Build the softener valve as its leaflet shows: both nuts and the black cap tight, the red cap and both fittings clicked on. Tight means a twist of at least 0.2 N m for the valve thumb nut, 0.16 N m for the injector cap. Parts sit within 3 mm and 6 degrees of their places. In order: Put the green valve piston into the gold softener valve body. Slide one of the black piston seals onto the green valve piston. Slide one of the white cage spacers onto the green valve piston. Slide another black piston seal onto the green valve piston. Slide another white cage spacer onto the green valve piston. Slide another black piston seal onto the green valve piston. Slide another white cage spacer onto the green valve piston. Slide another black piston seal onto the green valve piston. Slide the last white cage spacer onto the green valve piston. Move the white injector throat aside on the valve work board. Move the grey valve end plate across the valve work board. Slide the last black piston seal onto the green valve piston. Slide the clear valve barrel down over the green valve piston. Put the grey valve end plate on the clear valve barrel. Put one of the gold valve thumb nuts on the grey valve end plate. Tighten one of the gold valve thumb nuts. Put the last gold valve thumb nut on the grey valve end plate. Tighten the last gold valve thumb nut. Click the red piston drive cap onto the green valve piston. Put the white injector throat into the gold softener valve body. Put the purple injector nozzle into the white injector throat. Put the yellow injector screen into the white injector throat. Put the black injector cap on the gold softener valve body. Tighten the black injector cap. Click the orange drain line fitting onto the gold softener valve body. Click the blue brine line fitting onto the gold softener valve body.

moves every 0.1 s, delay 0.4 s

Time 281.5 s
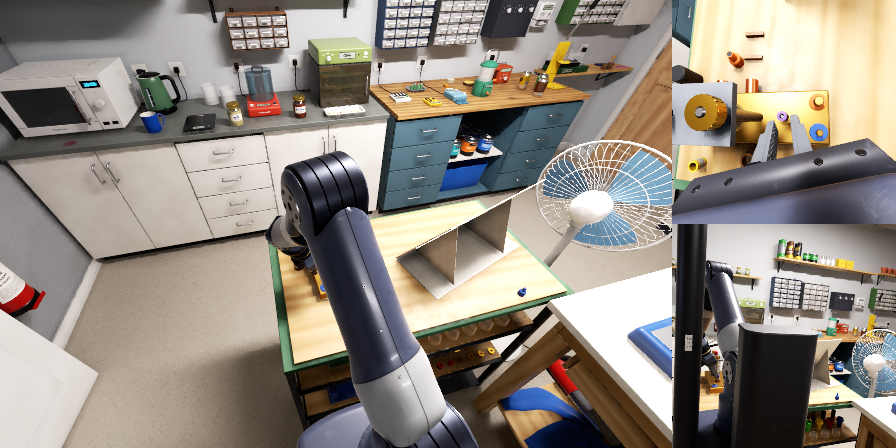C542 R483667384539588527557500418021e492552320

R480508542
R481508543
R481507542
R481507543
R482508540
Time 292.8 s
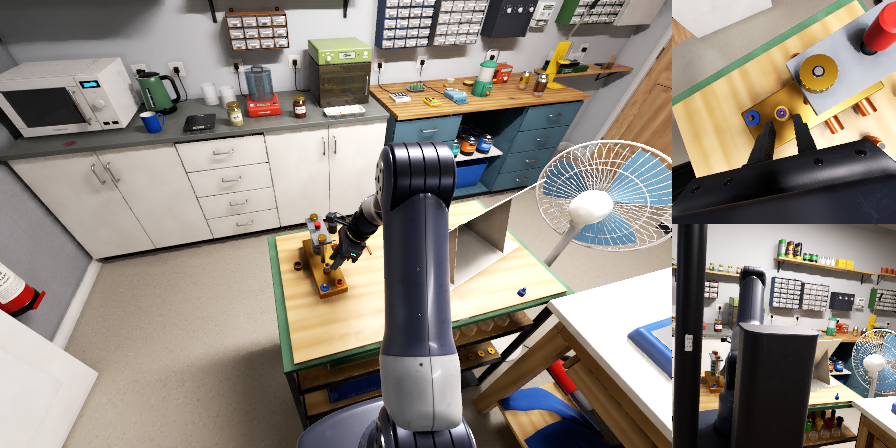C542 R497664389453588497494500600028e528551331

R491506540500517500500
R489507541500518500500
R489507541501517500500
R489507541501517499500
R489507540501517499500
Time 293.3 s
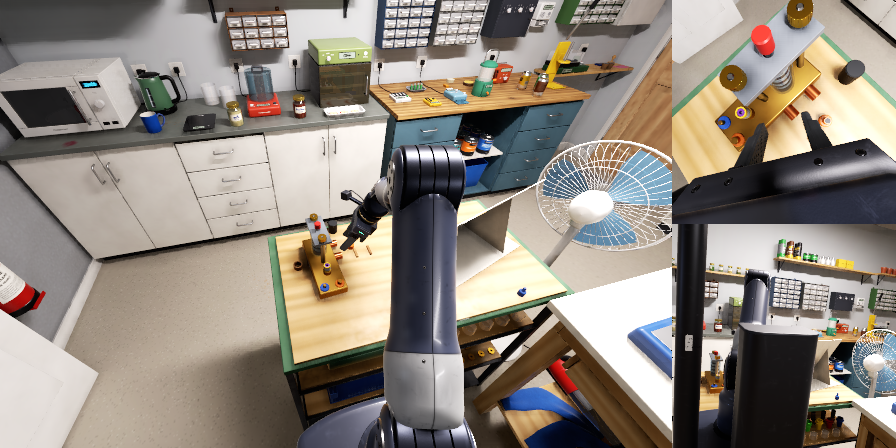C542 R501660409454588510521501598051e528557337

R489507541501517500500
R490507537501516500500
R493507529501513500500
R495505518501508500500
R498503507
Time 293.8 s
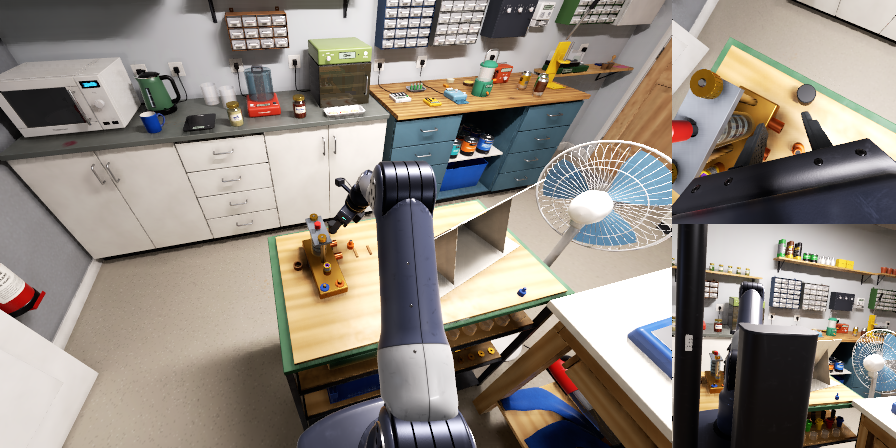C542 R494665431460589524551500586051e523570346

hold
hold
R500506499
R499513499
R499515499
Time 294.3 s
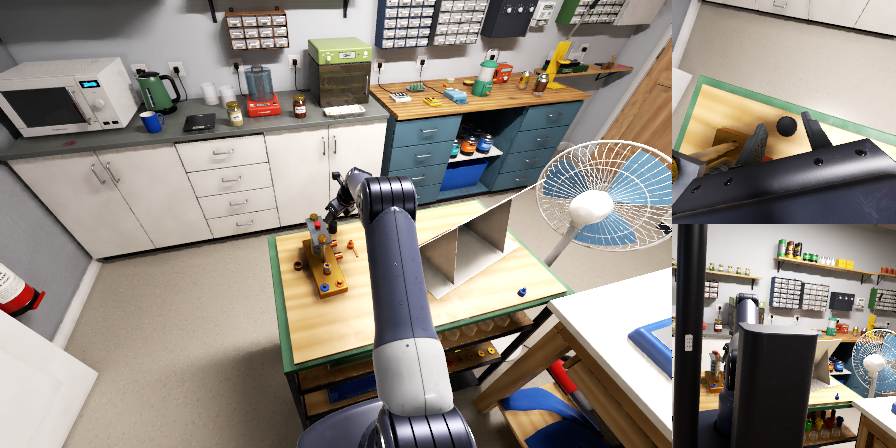C542 R491668442464588530565500576051e520577349

R500512499
R500506499
R500502499500501500500
hold
R501499499500500500460
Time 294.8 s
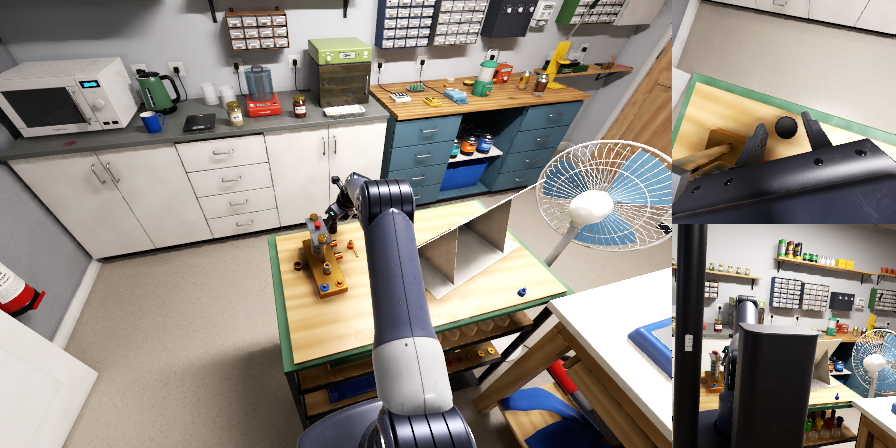C542 R490673442464588530565500576051e520580351

R501498500500500500460
R501499500500500500460
R500499499500500500461
hold
hold
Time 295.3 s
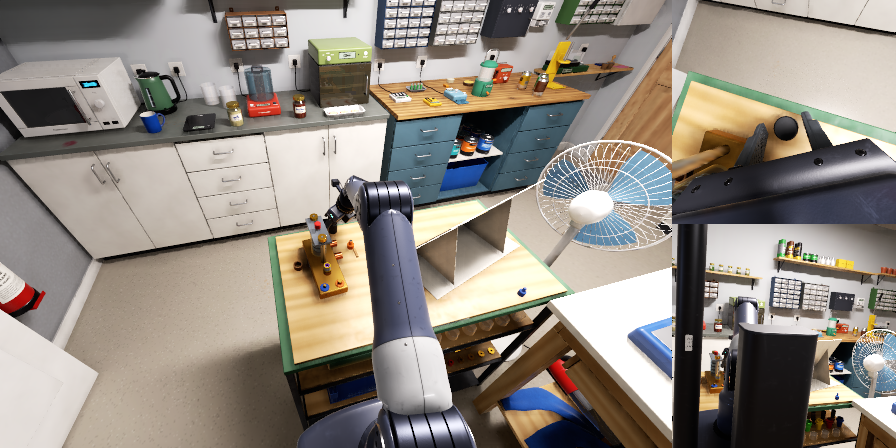C542 R490675442465588530565500576043e520581351

hold
hold
R502484496
R504470491499500498500
R510469475495500495500
R515479459491500491500
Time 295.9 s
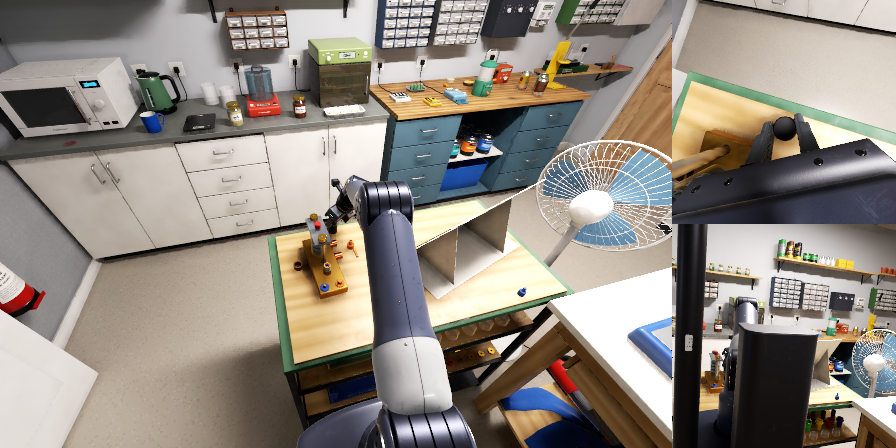C542 R490675442465588530565500576031e520581351

R519487452490500489500
R520492448489499488500
R518494447489499489500
R516494446490500490500
R509493447494500493500
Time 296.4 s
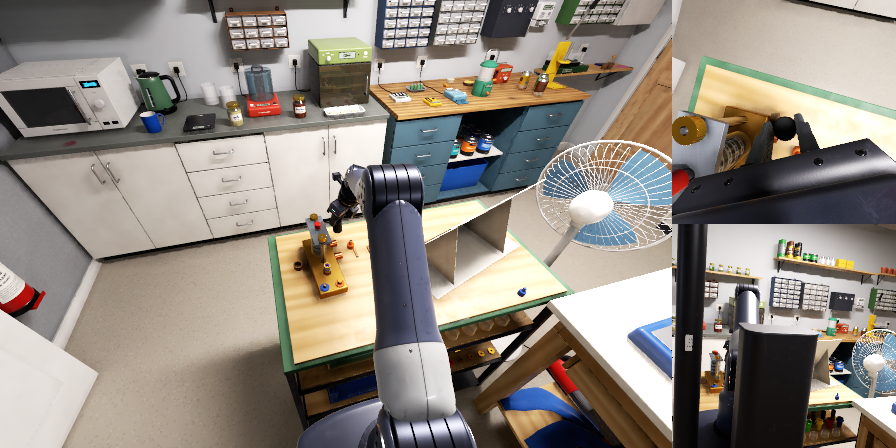C542 R497662427475595522565500576031e520564341

R500492450498500498500
R487492460504500505500
R477493471509500511500
R473493480511500513500
R474494486511500513500
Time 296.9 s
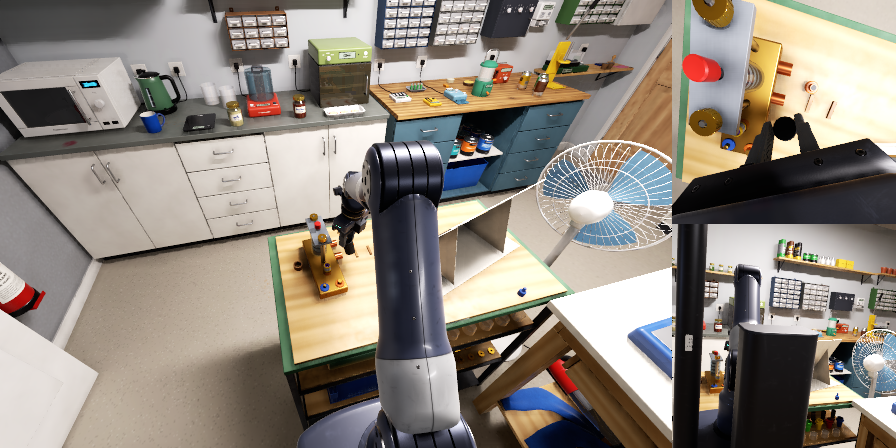C542 R503659400489599510565500576031e520548328

R478496490510500512500
R485499493507500509500
R492500496504500505500
hold
hold
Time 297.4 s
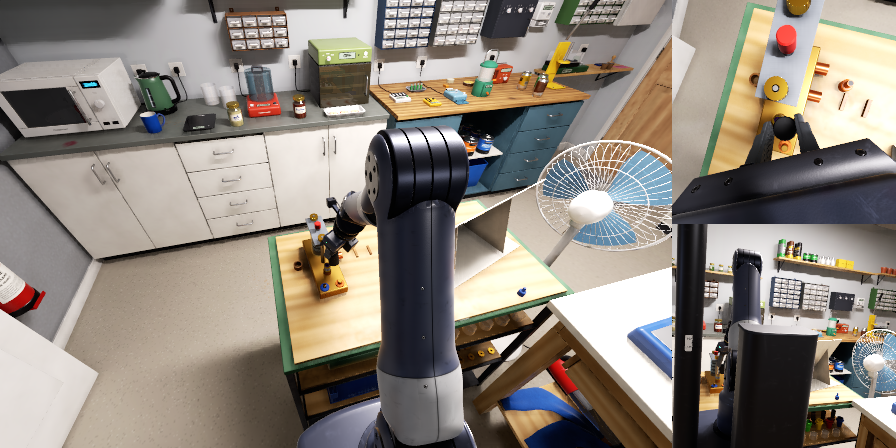C542 R490656389468591527565500576031e520540316

hold
R501506499
R500513500
R500515500
R500512500
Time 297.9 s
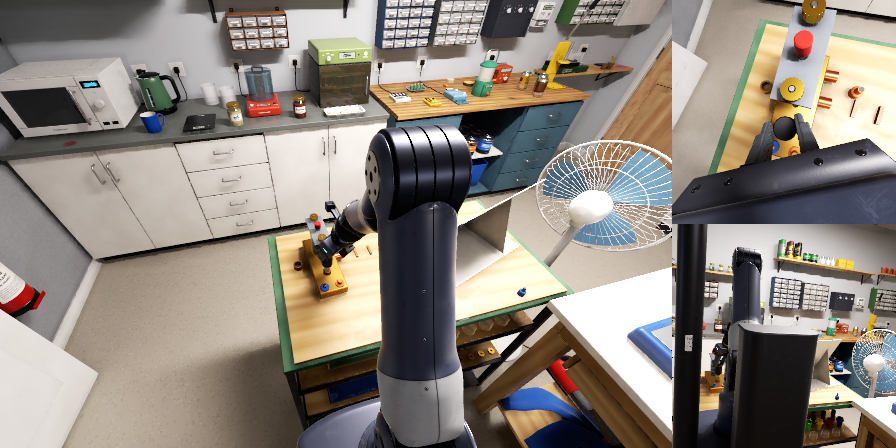C542 R488656388464588530565500576031e520539316

R501511499
R501511499
R501507499
hold
hold
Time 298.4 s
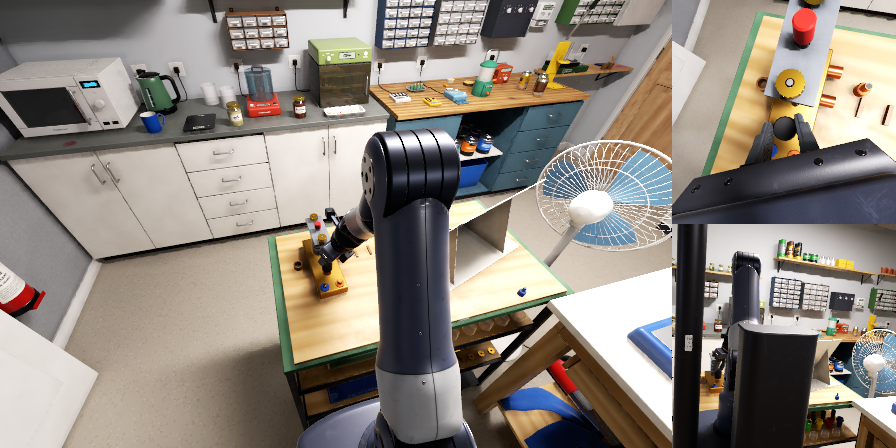C542 R488663388464588530565500576031e519543321

R500501499
R500503499
hold
R501501499
hold
hold
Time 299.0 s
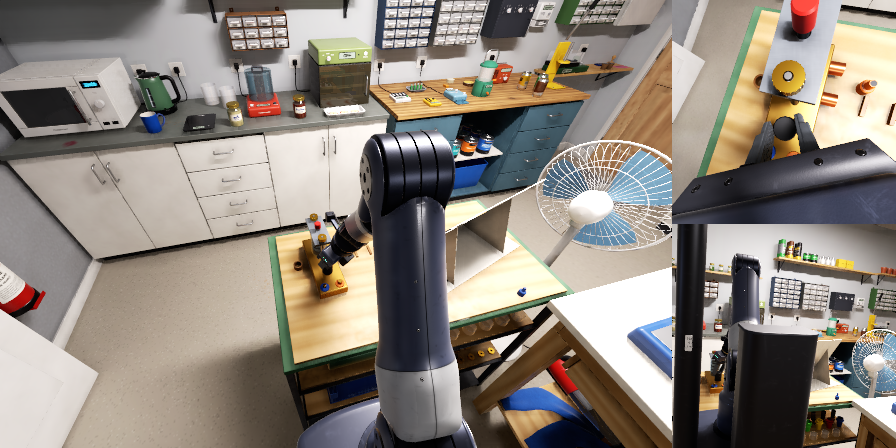C542 R488665388464588530565500576031e518544322

R501501499500500500514
R501501499500500500507
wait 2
R500499499498500498500
R500500499496500495500
R501500499493500493500
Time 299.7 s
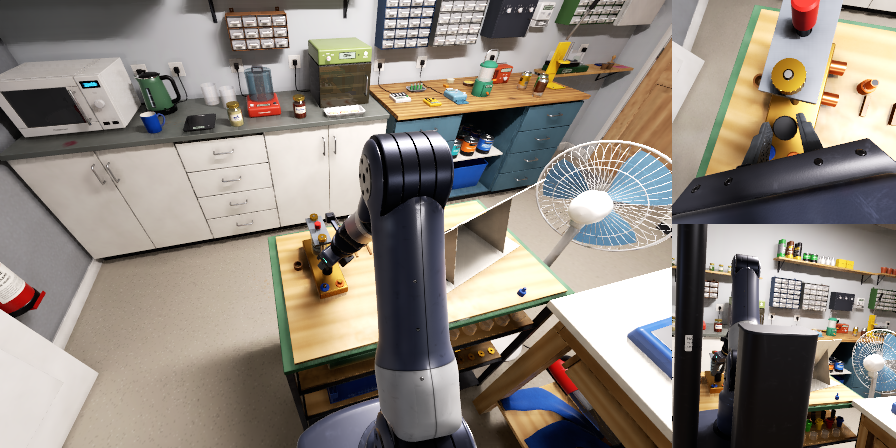C542 R488666388464588530565500576038e518544323

R502500499491500490500
R502500498490500489500
R501500498490500489500
R502500498490500488500
R502501499490500488500
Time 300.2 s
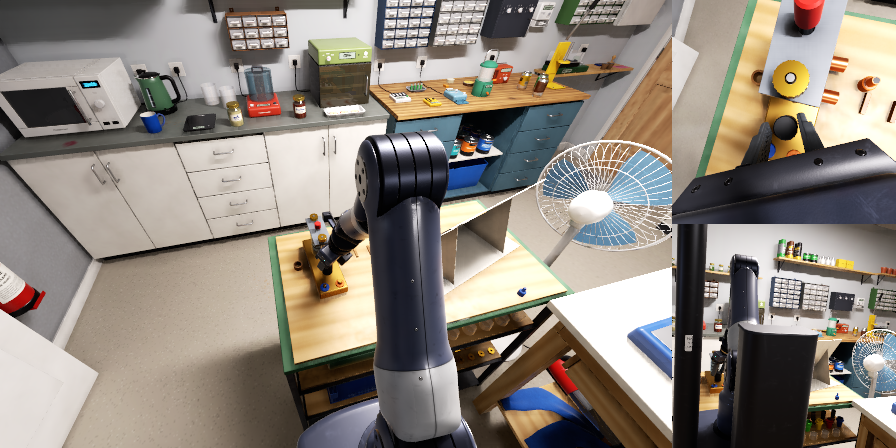C542 R488666388472593523565501576038e516545323

R502500499491500490500
R502500499493500493500
R501499499499500496500
R500500499506500500500
R501499499508488501500
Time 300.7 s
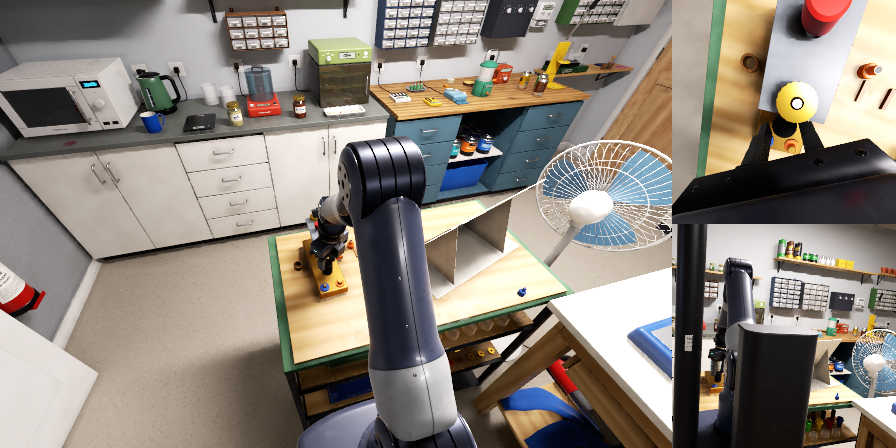C542 R489667387494600505565500576038e510549327

R501499499505467499500
R500499499502453497500
R501499499501450496500
R501499499502450496500
R501500499502450496500
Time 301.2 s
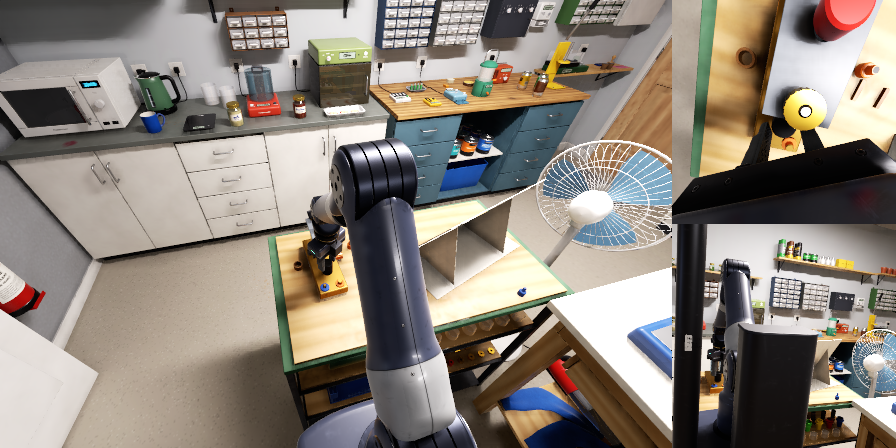C542 R489667387497600509553494584038e510548325

R500500499501449495500
R500499500501449495500
R501499500501449496500
R501499499501448496500
R501499499502449496500
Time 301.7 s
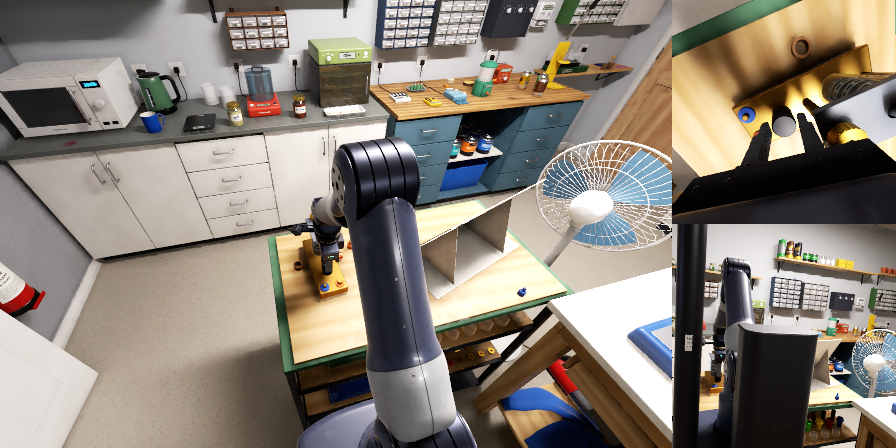C542 R489667387497600509461490592038e510548325

R501499499502449496500
R501500499502449495500
R500500499502449495500
R500499499501449495500
R501499500501449495500
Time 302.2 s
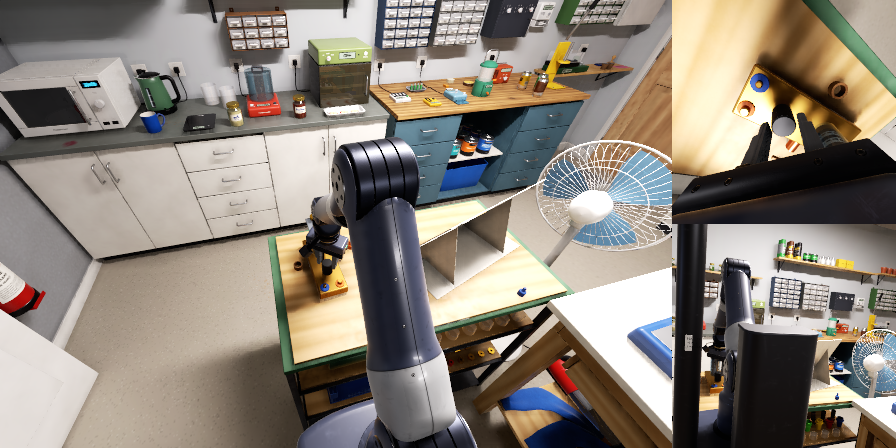C542 R489667387497600509402495518038e510548325

R501500500501449496500
R501500499501449496500
R501499499502450496500
R500499499502449496500
R500499499502448495500
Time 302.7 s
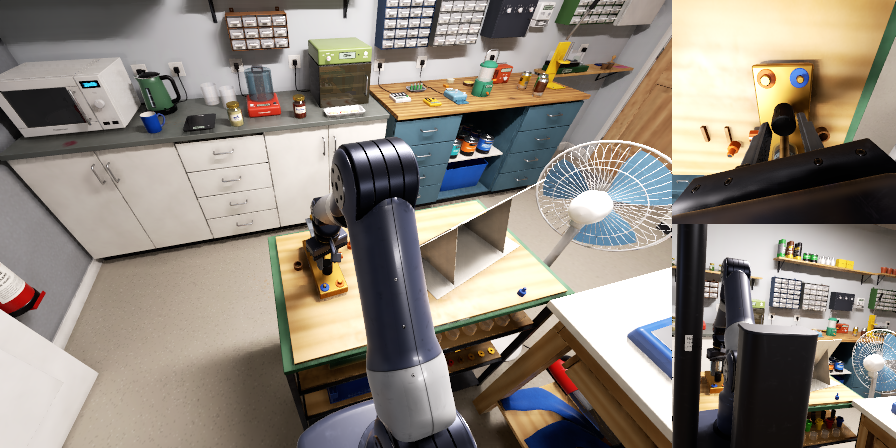C542 R489667387497600509431505428038e510548325

R501499499502448495500
R501499500502449496500
R501499500501450496500
R501500499501460496500
R500500499501481498500
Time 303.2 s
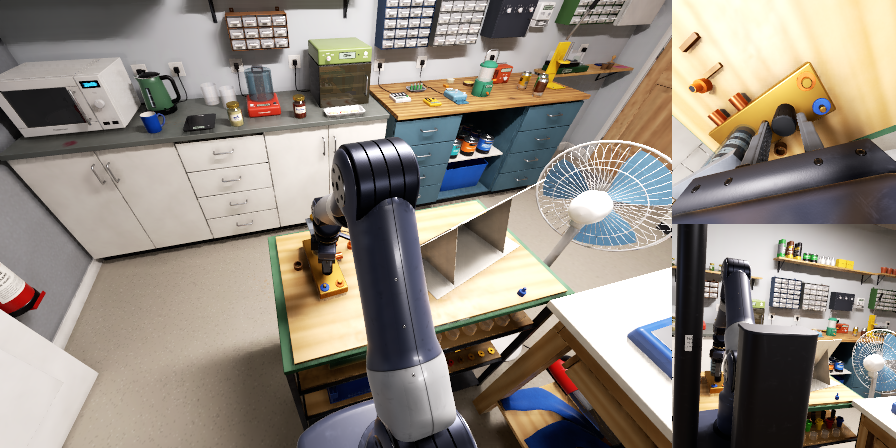C542 R489667387497600509522510403038e510548325

R500499499
hold
R501499499500501500462
hold
hold
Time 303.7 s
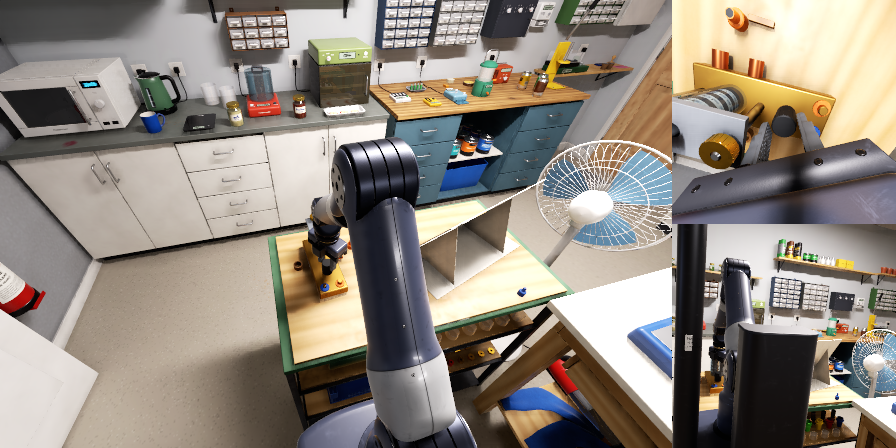C542 R489667387497600509577508437038e510548325

hold
R501499500500512501500
R501499500499534503500
R500499500499549505500
R500499500499552506500
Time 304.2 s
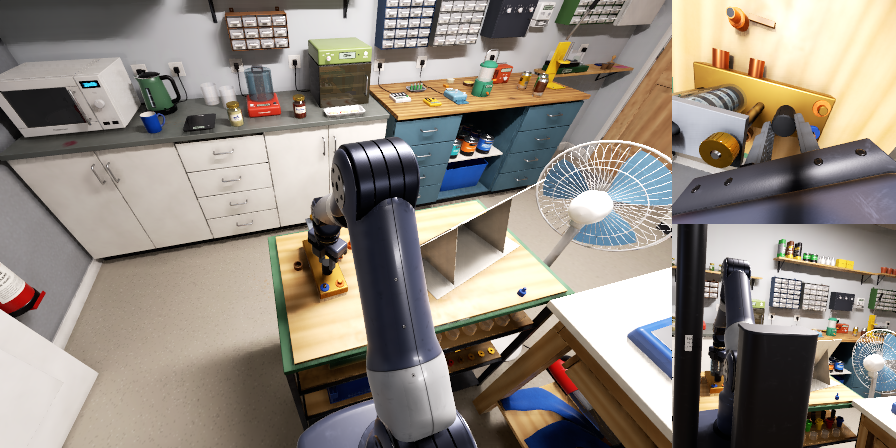C542 R489667387497600509576508436031e510548325

R500499500500554506500
R501499500500554506500
R501499500500554505500
R501499500499554505500
R500499499499553505500
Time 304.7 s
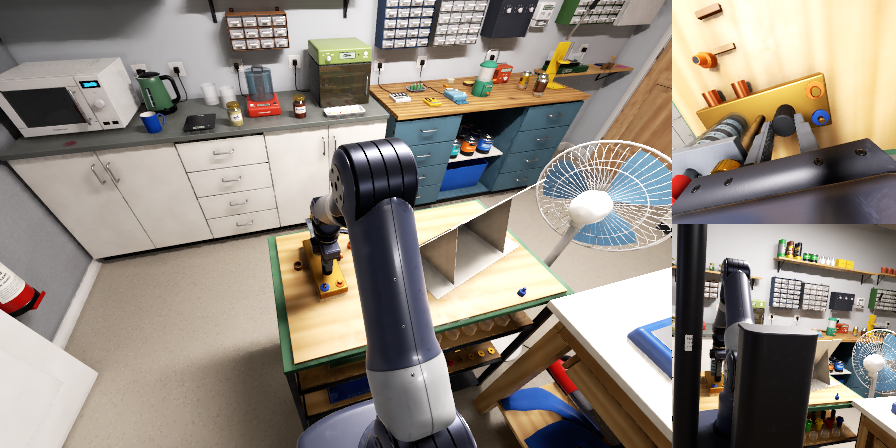C542 R489667387498600508513508401031e510548325

R500499499498554506500
R500499499498553506500
R501499499498554506500
R501499499498554506500
R500500499498554507500
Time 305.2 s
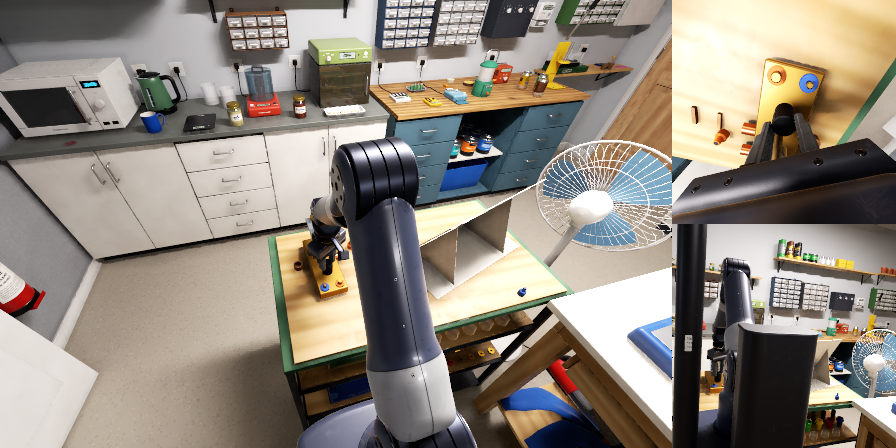C542 R489667387498599510421505438031e510548325

R500500499499554507500
R500499499500554507500
R500499499500553507500
R500499499500555507500
R500499499500555507500
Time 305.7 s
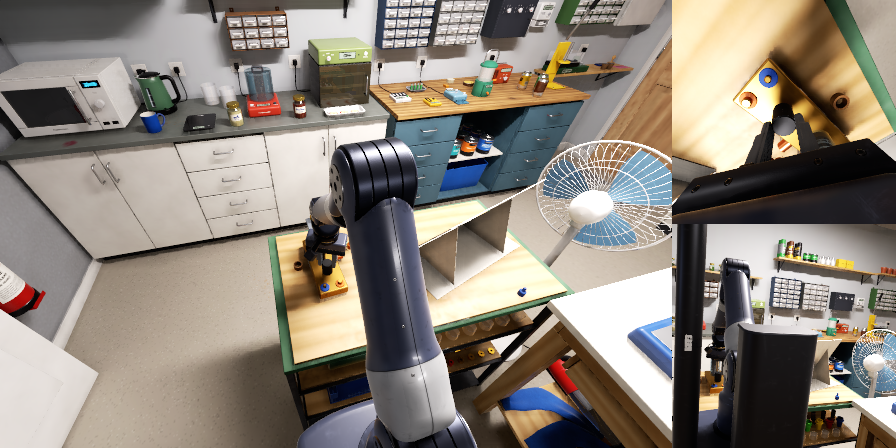C542 R489667387499600508407496536031e510548325

R500499500500554506500
R500499500500552505500
R500499500500553505500
R500499500500553505500
R500499500499553505500
